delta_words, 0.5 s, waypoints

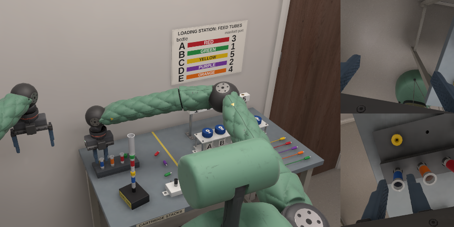R -281 925 1195, 0 100 0, 91 0 42, 30. L -490 771 1071, 0 100 0, 93 0 36, 110. Camera 1008, 1 50 86, 100 -1 0

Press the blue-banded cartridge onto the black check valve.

R right 1 down 18 tipaway 0 L right 0
